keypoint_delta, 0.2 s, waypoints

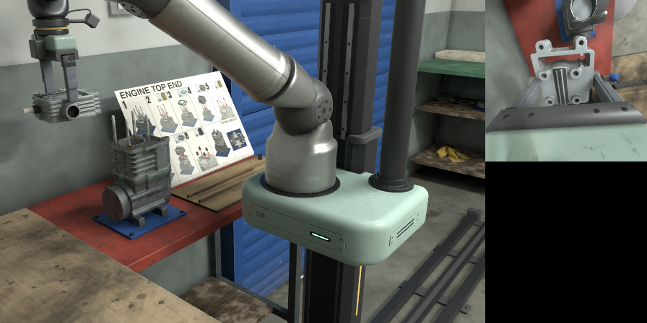R -387 211 999, 0 100 0, 70 0 -71, 94. Base. Camera 1273, 0 35 94, 100 1 0

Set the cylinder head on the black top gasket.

R534480511510500495492500506 B500500500
